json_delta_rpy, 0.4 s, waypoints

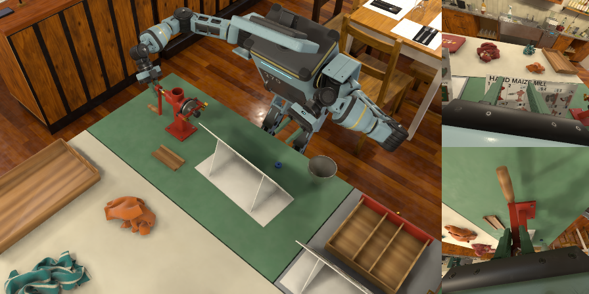R 529 -405 155, 12 62 -78, -99 -1 -16, 18. L 507 286 366, 90 -17 -40, -19 -98 1, 50. Base. Camera 1405 808 1501, -47 -44 -76, -68 73 0

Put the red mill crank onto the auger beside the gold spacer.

{"right": {"position": {"x": 0.0, "y": 10.0, "z": 1.2}, "rotation": {"roll": 0.0, "pitch": -0.1, "yaw": 0.0}, "grip": 0.00}, "left": {"position": {"x": -0.1, "y": 0.2, "z": 0.0}}, "base": {"forward": 0.1, "left": 0.0, "turn_left": 0.0}}
